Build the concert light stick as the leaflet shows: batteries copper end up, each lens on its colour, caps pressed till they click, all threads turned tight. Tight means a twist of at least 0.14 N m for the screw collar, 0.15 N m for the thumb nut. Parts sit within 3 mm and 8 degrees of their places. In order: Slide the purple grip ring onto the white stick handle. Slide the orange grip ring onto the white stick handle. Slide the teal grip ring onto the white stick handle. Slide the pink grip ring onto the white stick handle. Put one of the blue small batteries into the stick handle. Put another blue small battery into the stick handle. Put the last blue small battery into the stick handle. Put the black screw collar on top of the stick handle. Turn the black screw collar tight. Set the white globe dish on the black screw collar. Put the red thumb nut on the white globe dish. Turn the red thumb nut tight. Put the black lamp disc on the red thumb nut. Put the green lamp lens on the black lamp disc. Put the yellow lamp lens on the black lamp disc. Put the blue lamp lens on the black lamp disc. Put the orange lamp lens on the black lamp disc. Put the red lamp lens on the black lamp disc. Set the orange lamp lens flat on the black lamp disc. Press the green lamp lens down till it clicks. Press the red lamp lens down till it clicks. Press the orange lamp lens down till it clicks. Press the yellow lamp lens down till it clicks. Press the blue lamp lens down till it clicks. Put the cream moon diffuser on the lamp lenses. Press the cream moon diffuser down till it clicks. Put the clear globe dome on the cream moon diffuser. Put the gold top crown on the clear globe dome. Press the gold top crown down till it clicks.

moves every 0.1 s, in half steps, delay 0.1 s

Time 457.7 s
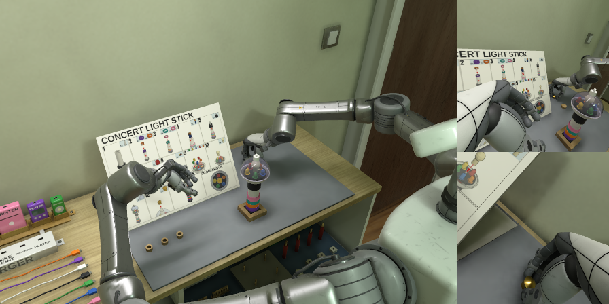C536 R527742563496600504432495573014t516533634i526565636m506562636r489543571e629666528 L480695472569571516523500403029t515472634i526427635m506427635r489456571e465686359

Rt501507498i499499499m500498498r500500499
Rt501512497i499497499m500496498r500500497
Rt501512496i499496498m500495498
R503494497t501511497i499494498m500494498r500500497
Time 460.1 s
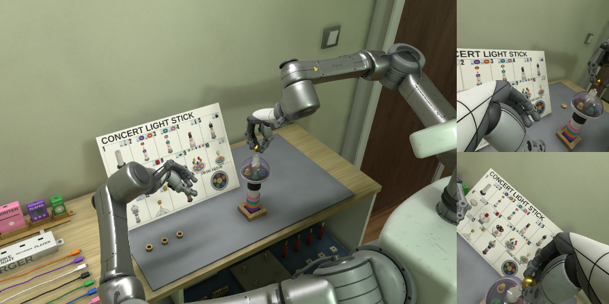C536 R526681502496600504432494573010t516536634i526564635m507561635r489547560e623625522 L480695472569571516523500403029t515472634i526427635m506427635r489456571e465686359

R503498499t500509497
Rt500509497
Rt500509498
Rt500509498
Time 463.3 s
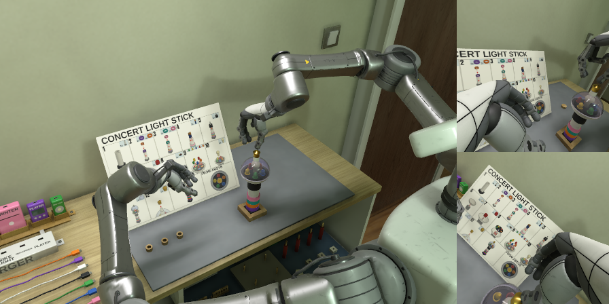C536 R522679506500600500432500573025t515530634i526572636m507571635r489543571e620626522 L480695472569571516523500403029t515472634i526427635m506427635r489456571e465686359

hold
R500506500
R501514498
R503518499
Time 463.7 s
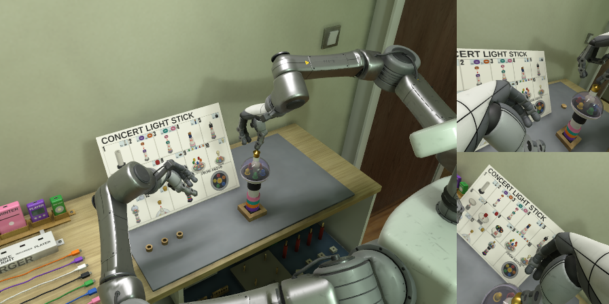C536 R522680506500600500432500573025t515530634i526572636m507571635r489544571e620626522 L480695472569571516523500403029t515472634i526427635m506427635r489456571e465686359

R504520500t500499500
R504520501
hold
Rt499497501
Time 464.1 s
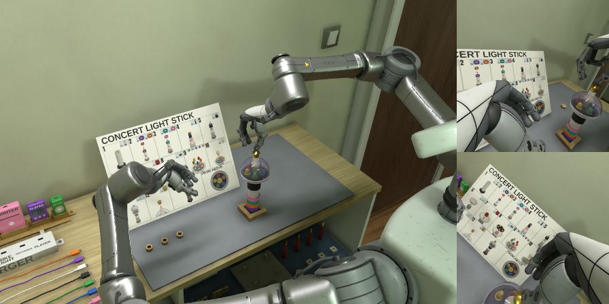C536 R522681505500600499432500573023t516532633i526572636m507571635r489544571e620627522 L480694472569571516523500403029t515472634i526427635m506427635r489456571e465686359

Rt499496502
R504514501t499494502i500502500m500502500
R504496501t498489501i500505500m500506500
R509476504t497485501i500508500m500509500
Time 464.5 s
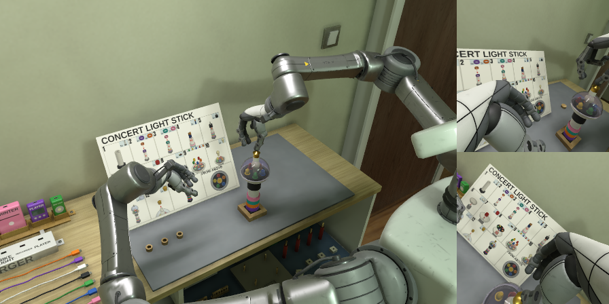C536 R522681505500600499432501573026t515530634i526573636m507573635r489544571e620627522 L480695472569571516523500403029t515472634i526427635m506427635r489456571e465686359

R537460510t497483500i500510500m500510500
R568454519t499491499i500511500m500510500
R588462527t500497499
R593470531
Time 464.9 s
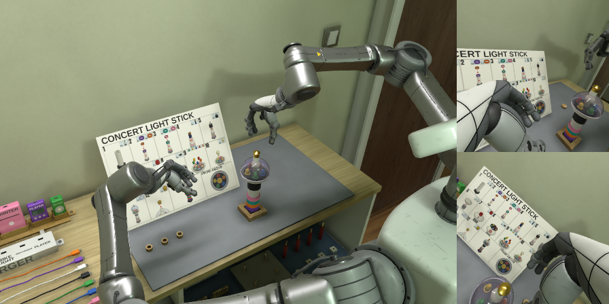C536 R531673509500600500432500573056t512513634i526585636m507585635r489544571e628624523 L480694472569571516523500403029t515472634i526427635m506427635r489456571e465686359

R588476533t500501500
R581478530
R565482522
R546486514
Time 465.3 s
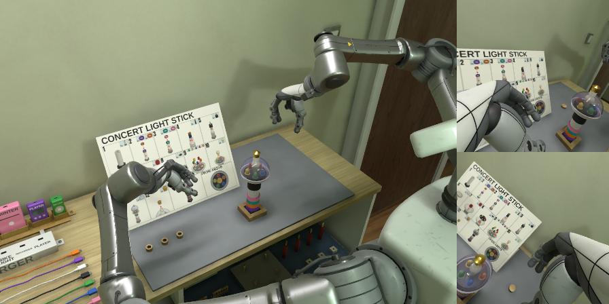C536 R549668516499600500432500573057t513514634i526587636m507587635r489544571e647622525 L480695473569571516523500403029t515472634i526427635m506427635r489456571e465686359

R525492508
R510496502
hold
hold
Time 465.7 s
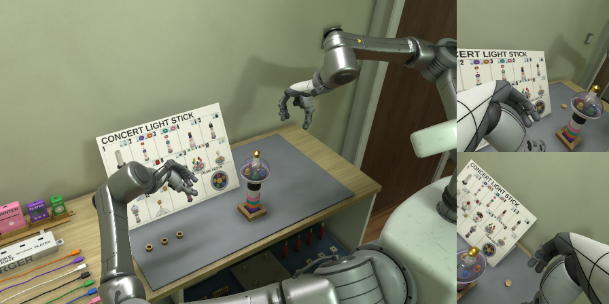C536 R553667517500600500432500573057t513514634i526587636m507587635r489544571e654622525 L480695472569571516523500403029t515472634i526427635m506427635r489456571e465686359

hold
hold
hold
hold
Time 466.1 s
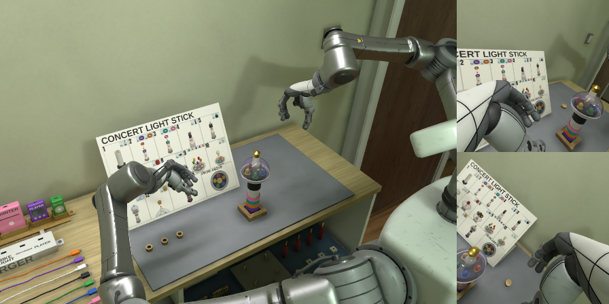C536 R553667517500600500432500573057t513514634i526587636m507587635r489544571e654622525 L480695473569571516523500403029t515472634i526427635m506427635r489456571e465686359

hold
hold
hold
hold
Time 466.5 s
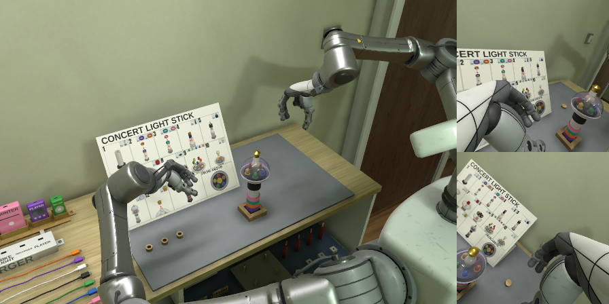C536 R553667517500600500432500573057t513514634i526587636m507587635r489544571e654622525 L480695473569571516523500403029t515472634i526427635m506427635r489456571e465686359

done
